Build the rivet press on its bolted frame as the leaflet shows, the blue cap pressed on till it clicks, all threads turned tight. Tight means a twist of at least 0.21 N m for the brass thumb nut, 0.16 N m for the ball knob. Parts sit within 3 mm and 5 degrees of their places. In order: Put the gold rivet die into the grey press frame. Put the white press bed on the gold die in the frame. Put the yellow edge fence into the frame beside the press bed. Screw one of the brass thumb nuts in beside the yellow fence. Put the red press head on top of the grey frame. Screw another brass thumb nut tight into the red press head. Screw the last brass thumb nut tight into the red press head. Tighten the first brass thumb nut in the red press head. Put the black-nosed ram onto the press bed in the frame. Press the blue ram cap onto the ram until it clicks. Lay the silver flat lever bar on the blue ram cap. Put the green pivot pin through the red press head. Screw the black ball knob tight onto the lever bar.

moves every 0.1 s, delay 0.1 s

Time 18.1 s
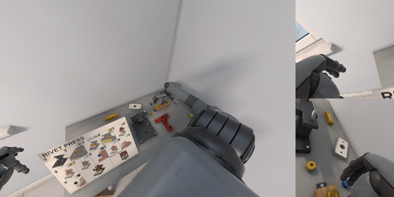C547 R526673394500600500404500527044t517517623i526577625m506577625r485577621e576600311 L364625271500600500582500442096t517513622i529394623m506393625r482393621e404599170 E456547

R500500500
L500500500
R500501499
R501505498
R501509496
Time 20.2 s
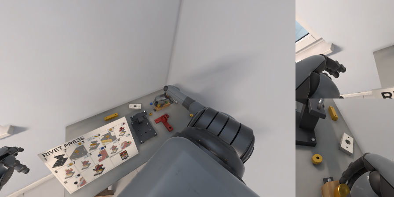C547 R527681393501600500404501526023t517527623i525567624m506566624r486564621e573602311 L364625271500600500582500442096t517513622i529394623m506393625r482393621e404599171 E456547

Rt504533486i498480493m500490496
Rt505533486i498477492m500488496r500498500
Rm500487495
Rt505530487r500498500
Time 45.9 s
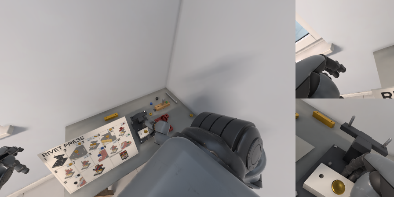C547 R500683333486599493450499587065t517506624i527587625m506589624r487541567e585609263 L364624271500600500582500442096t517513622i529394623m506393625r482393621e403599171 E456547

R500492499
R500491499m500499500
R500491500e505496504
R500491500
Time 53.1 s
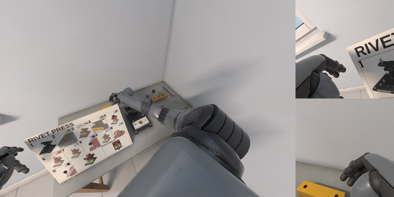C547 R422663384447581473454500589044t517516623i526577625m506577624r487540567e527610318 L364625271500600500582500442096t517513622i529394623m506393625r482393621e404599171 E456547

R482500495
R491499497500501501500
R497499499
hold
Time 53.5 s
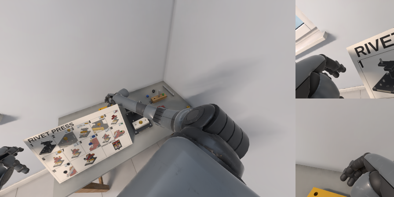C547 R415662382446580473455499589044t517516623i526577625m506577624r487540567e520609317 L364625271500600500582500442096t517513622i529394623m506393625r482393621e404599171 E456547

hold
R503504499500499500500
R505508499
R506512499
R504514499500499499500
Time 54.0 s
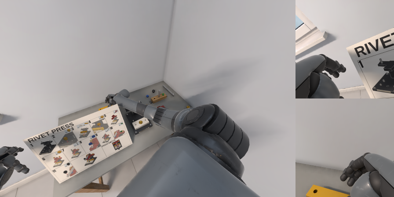C547 R416664382446579473454499589044t517516623i526577625m506577624r487540567e521610317 L364625271500600500582500442096t517513622i529394623m506393625r482393621e404599171 E456547

R502513499
R501510500
R500508500
R500506500t500503501i500497500m500498501
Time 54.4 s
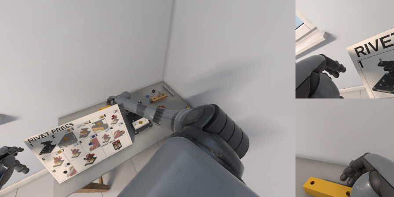C547 R417670382447580472453500588044t517516623i526577625m506577624r487540567e520609316 L364625271500600500582500442096t517513622i529394623m506393625r482393621e403599171 E456547

R500504500t500504500m500499500r500500499
R500504500t501516498i499492499m500493499r500500497
Rt500501500i500499500m500499500r500500499
Rt501511498i499493499m500493499r500500499
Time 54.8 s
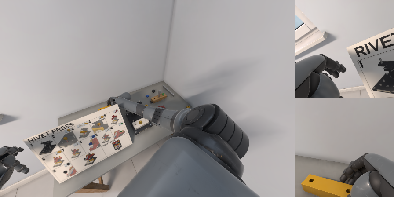C547 R417672382447580472453500588036t517522623i526573625m506575624r487540566e518609316 L364625271500600500582500442096t517513622i529394623m506393625r482393621e403599171 E456547

Rt500495501i500498500m500499501r500500502
Ri500496500m500493500
Ri500501501m500496501r500500501
Ri500501500m500496500
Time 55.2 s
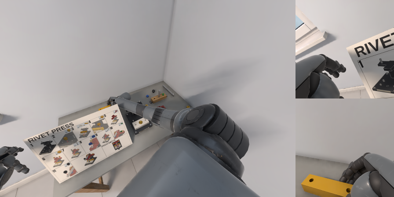C547 R417672382447580472453499588030t517524623i526569624m506571624r487540567e518609316 L364625271500600500582500442096t517513622i529394623m506393625r482393621e403599171 E456547

Rm500496500
R501502499m500495500
Rt500508498i500496499m500498499
Rt501523495i499489498m500492497r500500497
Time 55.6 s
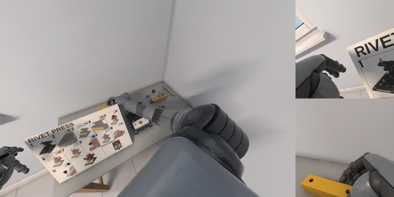C547 R417672382447580473453499588031t517521624i526570624m506566624r487540567e518609316 L364625271500600500582500442096t517513622i529394623m506393625r482393621e403599171 E456547

Rt503535488i499482495m500486494
Rt504535486i499483494m500483492r500500497
Rt504534486i498481494m500481492r500500497
Rt505534486r500500497
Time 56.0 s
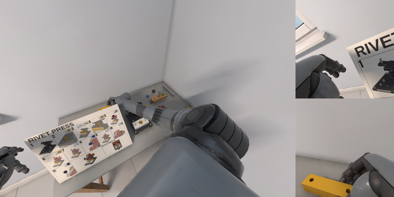C547 R417672382447580472453499588022t516528623i525566624m506566624r487540564e519609316 L364625271500600500582500442096t517513622i529394623m506393625r482393621e403599171 E456547

Rr500500497
Rr500500497
Rt505533486i499483494m500482492
R500501500t504531488i499484495m500484493r500501497
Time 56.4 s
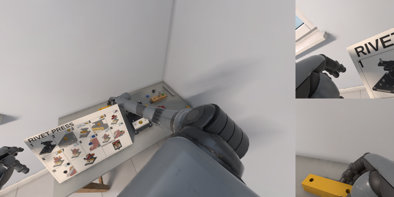C547 R417672382447580472453500588022t517527623i525566624m506565624r487540560e518609317 L364625271500600500582500442096t517513622i529394623m506393625r482393621e403599171 E456547

R500497500t504529489i499485495
R501492500m500485494
R502483501500501500500t504526491i499487496m500486495r500501499
R503476500t503519494i499490497m500489496r500501499
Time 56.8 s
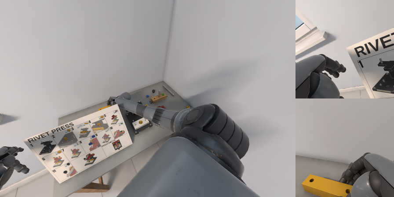C547 R418670381447580472453500589022t517527623i525566624m506565624r487541557e520610316 L364625271500600500582500442096t517513622i529394623m506393625r482393621e404599171 E456547

R508468499500501500500t503520494i499489497e520503502
R515464499500502500500r500501499e527504502
R525463498500503501500t503523492i499488496m500488495e533505499
R535465498500504501500t503527490i499486495m500486494
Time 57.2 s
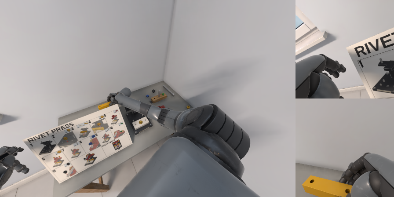C547 R421658382447580474456500590023t517527623i525566624m506565624r486542556e528611317 L365624271501600500582500442096t517513622i529394623m506393625r482393621e404599171 E456547

R543471498500504500500t504530489i499484495m500485494
R547476497499504500500t504533487i499483494m500484493
R549481495499504501500t504534486m500483493
R550483494500505501500m500484493
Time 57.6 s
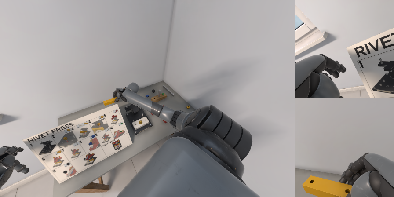C547 R439645381445580478462500592022t517527623i525565624m506565624r486543556e545613313 L364624271500600500582500442096t517513622i529394623m506393625r482393621e403599171 E456547

R550484490500505500500t504532487
R548483485499505500500t504531488i499484494
R545484479499505500500t504529489i499485495m500485494
R543484475500505500500m500486494
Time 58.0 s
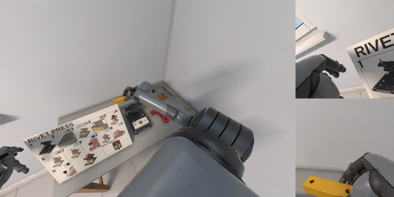C547 R460637377443580482470500595022t517527623i525566624m506565624r486543556e563613305 L364624271500600500582500442096t517513622i529394623m506393625r482393621e403599171 E456547

R541484470500505501500t504528490i499486495
R538485466499505501500t504527490
R537486463499505500500m500487495
R535489463500505500500
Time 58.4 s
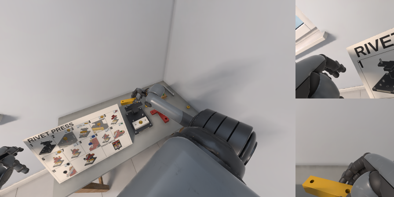C547 R478630365441580487478499597022t517527623i525566624m506565624r486543556e578611289 L364624271500600500582500442096t517513622i529394623m506393625r482393621e403599171 E456547

R534500463500505500500
R532512465499504500500
R522529476499504501500
R510543489500503501500
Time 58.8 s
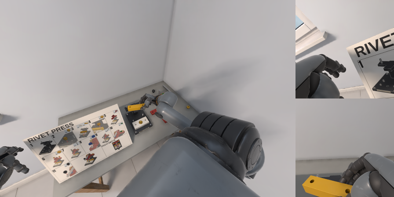C547 R493629349441580492485499599022t517527623i525566624m506565624r486543556e588607267 L364624271500600500582500442096t517513622i529394623m506393625r482393621e403599171 E456547

R502546498500503500500
R499541503499502500500
R495530508499502500500e490509504
R494519511e490509510
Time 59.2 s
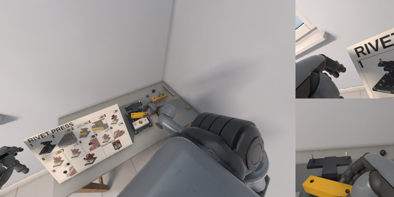C547 R495647347440580494490500599022t517527623i525566624m506565624r486543556e584609257 L364624271500600500582500442096t517513622i529394623m506393625r482393621e404599171 E456547

R493510512e491508511
R494506511e493506510
R497502507e497504506
Re499501502
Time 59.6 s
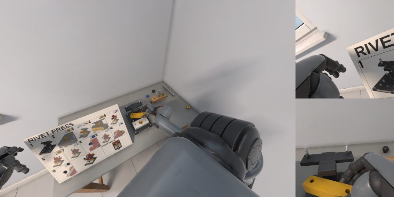C547 R492654352440580494491500600022t517527623i525566624m506565624r486543556e580613262 L364625271500600500582500442096t517513622i529394623m506393625r482393621e403599171 E456547

hold
R500499499
hold
R498500503500499502500
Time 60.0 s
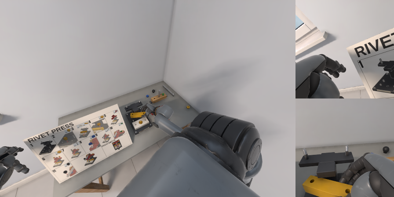C547 R492654353440580495491500600022t517527623i525566624m506565624r486543556e580613262 L364624271500600500582500442096t517513622i529394623m506393625r482393621e403599171 E456547

R498501506500499503500
R498501507500499504500
R497501506500498504500
R497501506501498504500
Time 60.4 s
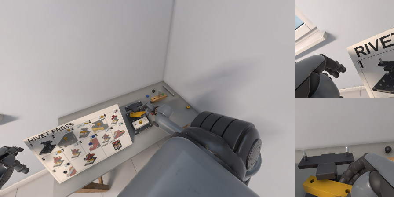C547 R491655354437578494490500599022t517527623i525566624m506565624r486543556e580613264 L364625271500600500582500442096t517513622i529394623m506393625r482393621e403599171 E456547

R497501506500499503500
R498501504500499502500
R499502502
R501501500
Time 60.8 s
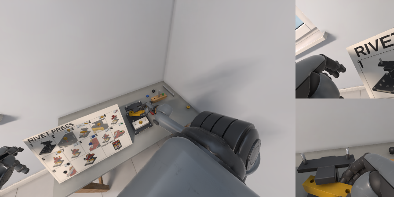C547 R489655357434575492487499599022t517527623i525566624m506565624r486543556e581613268 L364625271500600500582500442096t517513622i529394623m506393625r482393621e403599171 E456547

R501500500
hold
R499500500
hold
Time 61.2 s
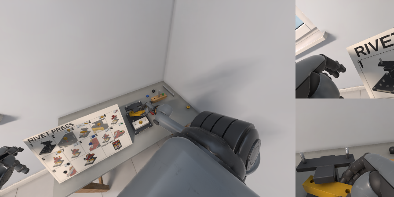C547 R490656357434575492487499599022t517527623i525566624m506565624r486543556e581613268 L364625271500600500582500442096t517513622i529394623m506393625r482393621e403599171 E456547

R499500498
R500500498
R501500498
R502500500
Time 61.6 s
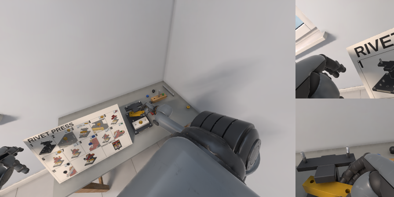C547 R489656357434575492487499599022t517527623i525566624m506565624r486543556e581613268 L364625271500600500582500442096t517513622i529394623m506393625r482393621e403599171 E456547

hold
R501501500
R499502500
R499501500
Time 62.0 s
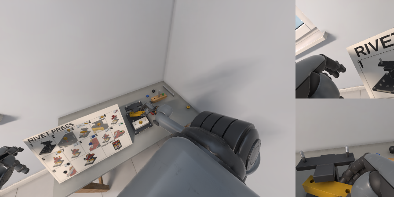C547 R490657357434575492487499599022t517527623i525566624m506565624r486543556e581613268 L364625271500600500582500442096t517513622i529394623m506393625r482393621e403599171 E456547

hold
hold
hold
R500502500500494500500
R500504500500488500500
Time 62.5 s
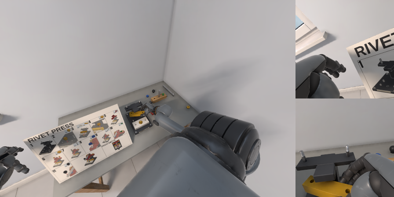C547 R489657357434575492486499599022t517527623i525566624m506565624r486543556e581613268 L364625271500600500582500442096t517513622i529394623m506393625r482393621e403599171 E456547

R500505500499485500500
R500504500499485500500
R500503500500487500500e517470541
R500502499500490500500
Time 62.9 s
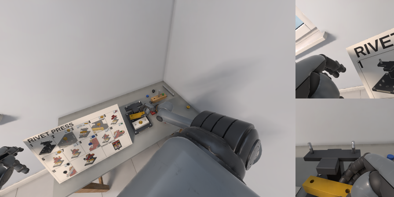C547 R489660356438575477465499594022t517527623i525566624m506565624r486543556e590603283 L364624271500600500582500442096t517513622i529394623m506393625r482393621e403599170 E456547

R501501499500494500500
R501500499500496500500
R501500500500496500500
R501500501500496500500
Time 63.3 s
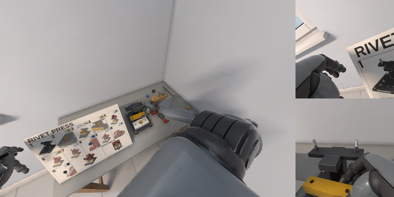C547 R489661355441575472456499590022t517527623i525566624m506565624r486543556e593595293 L364624271500600500582500442096t517513622i529394623m506393625r482393621e403599171 E456547

R500500501500496501500
R499501500500496501500
R499501500500496500500
R500502500499496500500
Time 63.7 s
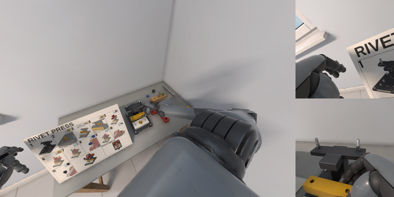C547 R489661356442575468450499587022t517527623i525566624m506565624r486543556e593589300 L364624271500600500582500442096t517513622i529394623m506393625r482393621e403599171 E456547

R501503500
R501503500
R500502499
R500502499
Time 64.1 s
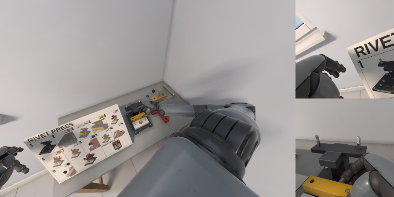C547 R489663355443575466448500585022t517527623i525566624m506565624r486543556e593585305 L364624271500600500582500442096t517513622i529394623m506393625r482393621e403599171 E456547

hold
hold
hold
Rt501514497i499492498m500493498
R500500499501500500500t499500500i500499500m500499500
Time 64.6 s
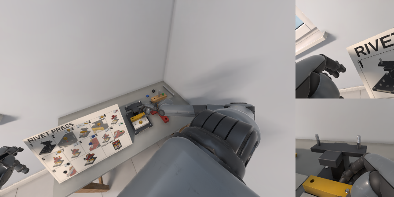C547 R489663355443575466448500585022t518527623i525566624m506565624r486543556e593586305 L364624271500600500582500442096t517513622i529394623m506393625r482393621e403599171 E456547

Rt500499500i500501500m500501500
R500501499500500500500t500499500i500502500m500502500
Rt500498500i500502500m500502500
Rt500497500i500502500m500502500
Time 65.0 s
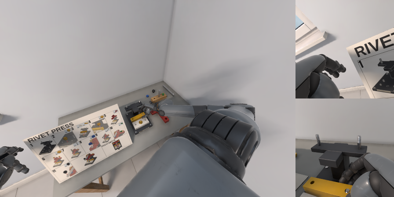C547 R489663355443575466448499585026t518525623i525568625m506567625r486543556e593586305 L364624271500600500582500442096t517513622i529394623m506393625r482393621e403599171 E456547

Rt499493500i501506500m500506500r500498504
Ri500504500r500497506
Rt498494500m500503500r500498507
R500500500t498495500r500499506
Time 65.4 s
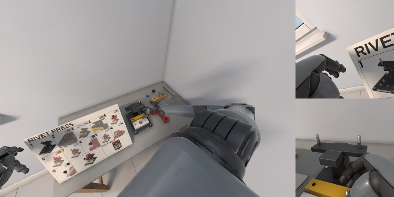C547 R489663355443575466448499585035t518522623i526573625m506572625r487541559e593586305 L364624271500600500582500442096t517513622i529394623m506393625r482393621e403599171 E456547

Rr500500505
Rt498497501
hold
Rt498499501
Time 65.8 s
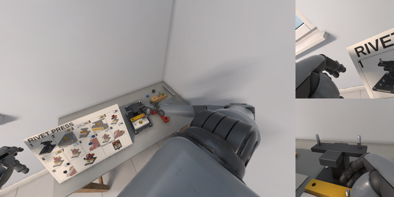C547 R489663355443575466448499585038t517518623i526573625m506573625r487540566e593586305 L364624271500600500582500442096t517513622i529394623m506393625r482393621e403599171 E456547

Rt498500500
R500499500
R500496499t497500500
R500493500
R500491500t501501500
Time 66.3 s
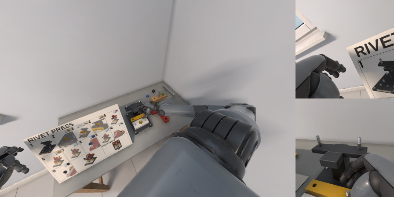C547 R489662355443575466448499585038t515519624i526573625m506573625r487540566e593586305 L364624271500600500582500442096t517513622i529394623m506393625r482393621e403599171 E456547

R500490500t502502500
R500490500
R499488501
R498484501m500502500
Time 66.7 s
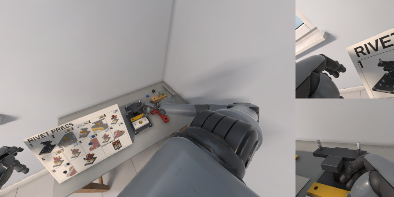C547 R490659355443575465448500586036t516520624i526573625m506571624r487540566e594584304 L364624271500600500582500442096t517513622i529394623m506393625r482393621e403599171 E456547

R498478503
R499470506m500505500e506478507
R505470515m500508501e505463516 L499501498
R517480527m500513502e501463519
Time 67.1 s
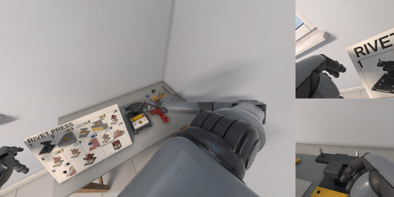C547 R491651355443575465449501586032t517520624i526573625m506564623r487540566e596580304 L364624271500600500582500442096t517513622i529394623m506393625r482393621e403599171 E456547

R523494533m500513501e499483510
R525509530m500511501e498511498
R522517522m500501500 L501500502
R514521511m500496500
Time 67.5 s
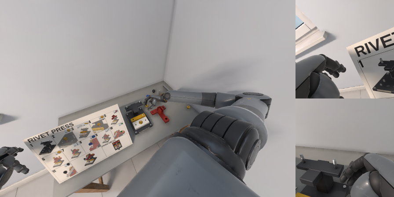C547 R502651367443575466448500586039t517521624i526573625m506579625r487540566e597573306 L365625271500600500582500442096t517513622i529394623m506393625r482393621e404599170 E456547

R506520504m500495500 L500499499
Rm500496500
R500504501
hold
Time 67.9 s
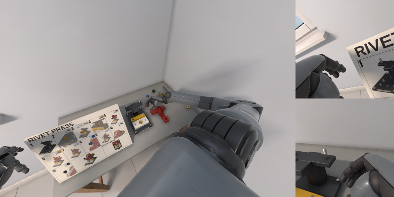C547 R504658369444575466448500585036t517520624i526573625m506574625r487540566e595582305 L365624271500600500582500442096t517513622i529394623m506393625r482393621e403599171 E456547

hold
hold
hold
R500496500e500495501 L500496500e500496499
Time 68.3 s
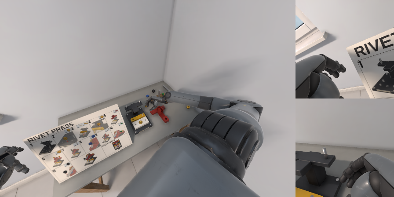C547 R504658370444575466448499586036t517520624i526573625m506573625r487540566e595582305 L364624271500600500582500442096t517513622i529394623m506393625r482393621e403599171 E456547

R500488500e500487501 L500489500e500488499
R500480500e500481500 L500480499e500481500
R501475499e501477500 L500475499e500478500
R501474499e501475500 L500474500e499478501
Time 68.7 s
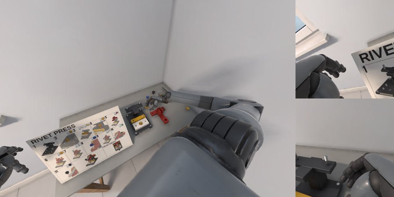C547 R504657370444575466448500586036t517520624i526573625m506573625r487540566e595583305 L364624271500600500582500442096t517513622i529394623m506393625r482393621e403600171 E456547

R500477500e500477501 L500477500e499478500
R500480501e500480501 L500479500e500479500
R500484500e499483500 L500484500e501481499
R500491500e498489500 L500491500e502486499
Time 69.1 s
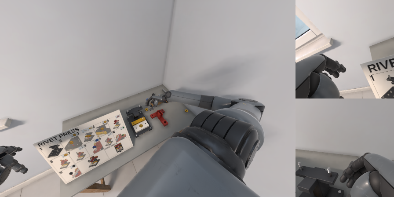C547 R504656370444575466448500586036t517520624i526573625m506573625r487540566e595581305 L365623271500600500582500442096t517513622i529394623m506393625r482393621e403599171 E456547

Re498497500
hold
hold
hold
